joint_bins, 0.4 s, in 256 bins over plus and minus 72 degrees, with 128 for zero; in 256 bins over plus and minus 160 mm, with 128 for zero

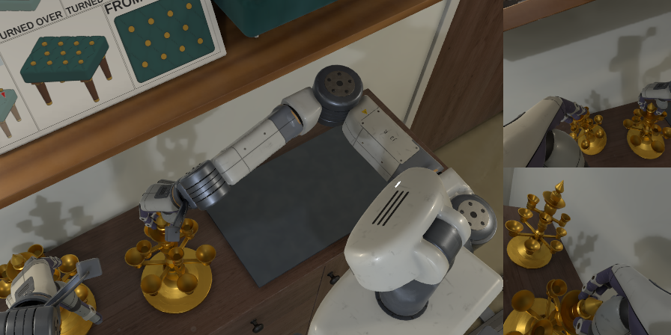R joints 100 7 -93 97 65 -73 71, 514 131 296, 0 0 -100, 91 42 0, 21, tips 15 28 124, 24 65 125, 6 65 125, -10 42 57, -22 41 52. L joints 84 84 -33 113 105 -96 41, 400 360 521, 0 -34 -94, -100 0 0, 96, tips 15 12 123, 21 -106 124, 4 -106 125, -13 -107 122, -28 -104 102. Torso joints 749. Base. Camera -28 391 1351, 41 -39 -83, -68 -73 1

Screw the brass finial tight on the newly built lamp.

129 106 127 106 134 85 189 17 128 130 127 128 128 128 128 128 128 128 128 128 128 128 127 128 128 128 128 128 128 128 255 128 128 128 128 128 128 128 128 128 128 128 128 128 128 128 128 128 128 128
